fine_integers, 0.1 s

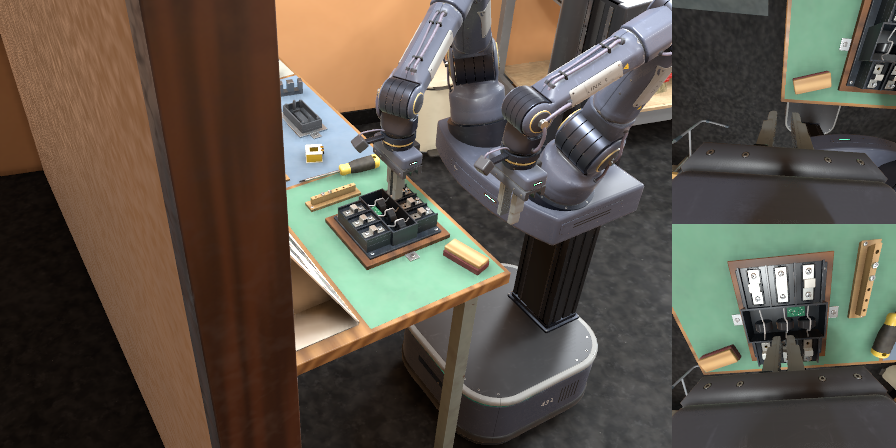R 446 60 964, 0 0 -100, 2 -100 0, 8. L 340 289 1027, 0 0 -100, -1 -100 0, 20. Base. Camera 1146 1092 1915, -36 -67 -64, -88 48 0
44599,6010,96401,31380,256,-5,764,34043,28932,102679,31386,-114,-19,2008,0,0,0

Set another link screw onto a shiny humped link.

42429,8940,95362,31406,256,-46,0,34051,28916,102684,31385,-113,-14,2008,1,2,0
